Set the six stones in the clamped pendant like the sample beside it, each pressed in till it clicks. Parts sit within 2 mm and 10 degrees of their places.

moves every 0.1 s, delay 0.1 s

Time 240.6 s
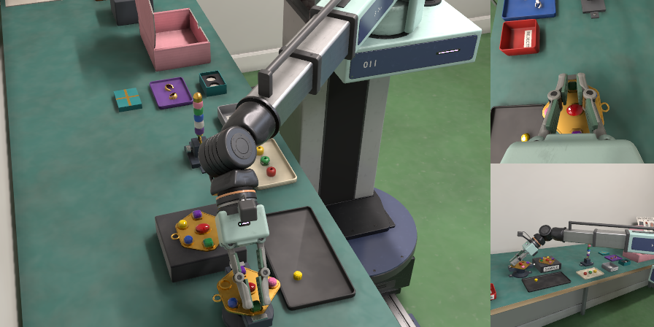C538 R505695418519564425403500476014e506658482

hold
R500511499
R500507499
R500502499
R500500499
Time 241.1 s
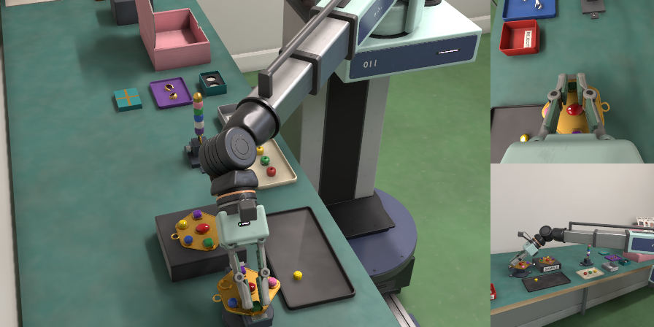C538 R505695418519564425403500476014e506658482

R500498499
hold
hold
R500498500500500500510
R500498500499500500508
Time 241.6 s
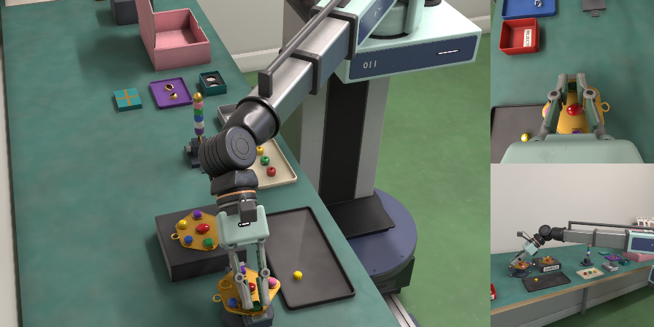C538 R505695418519565426403500475014e506657482

hold
hold
R500499501
R501490506
R504481513500500500505
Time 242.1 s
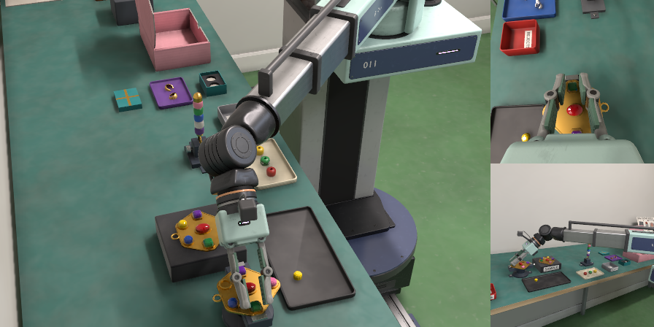C538 R505694418519564426403500475022e506656482

R515480529500499500500
R527487544
R536502554
R538517555
R534534548500499500500
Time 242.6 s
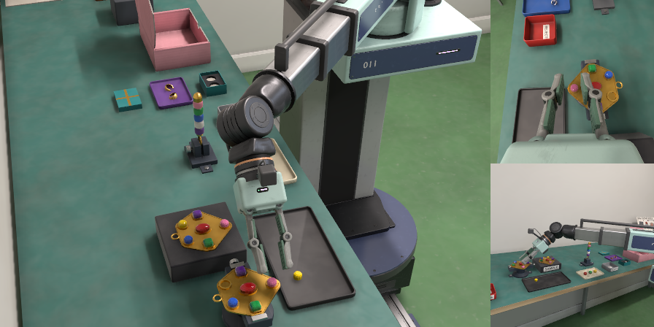C538 R515691435519564426403500475027e516653499

R527544538
R519541524
R511530513
R505516505
hold
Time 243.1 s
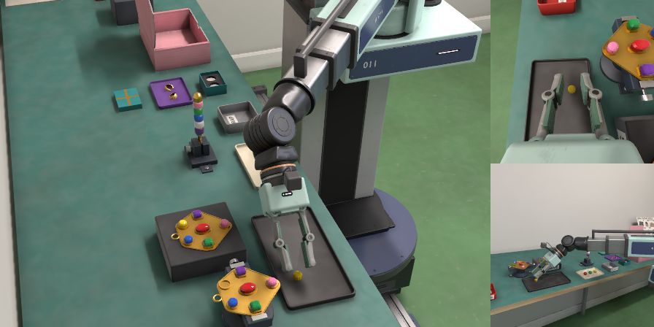C538 R523705446520564426403500474027e523665510

R500502500
hold
hold
R500505500
R500510500500499499500
R500510499
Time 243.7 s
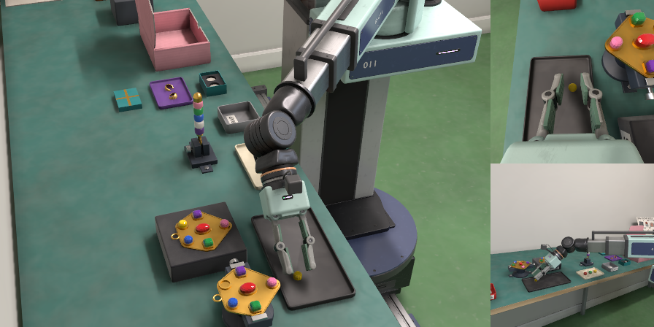C538 R523707446520564426404500474027e523667510

hold
hold
hold
R500501500500500500473
hold
hold
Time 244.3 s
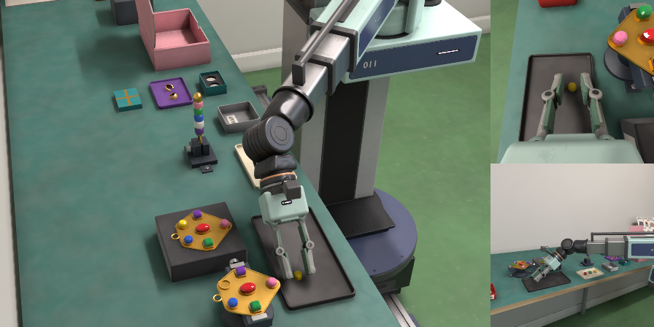C538 R523709446521564426404501473027e523668509

hold
hold
hold
R499494500
R498483499
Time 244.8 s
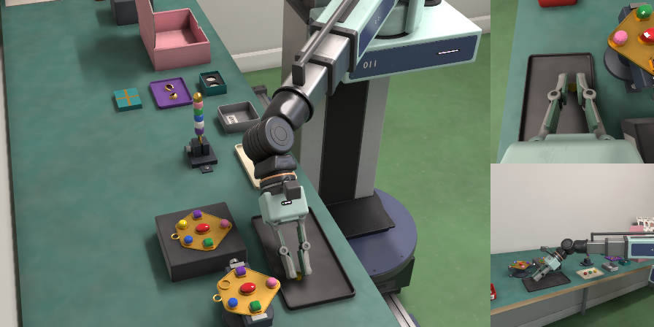C538 R523708445521564426404501473013e523668509

R492471496
R483462491500499500500
R473459485
R464462481500498500500
R458470478
